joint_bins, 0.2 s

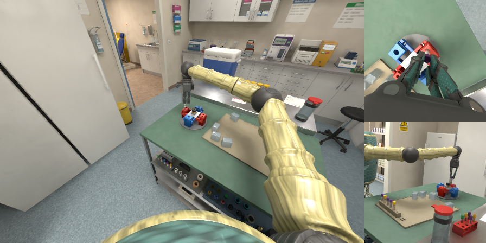R joints 94 33 91 71 93 96 -36, 917 -212 173, -3 0 -100, 96 -27 -3, 15. Torso joints 642. Base. Head -12 40. Camera 135 -18 641, 75 -15 -64, -20 -98 0

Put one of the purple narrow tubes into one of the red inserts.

125 128 126 128 127 124 128 21 128 128 128 128 128 128
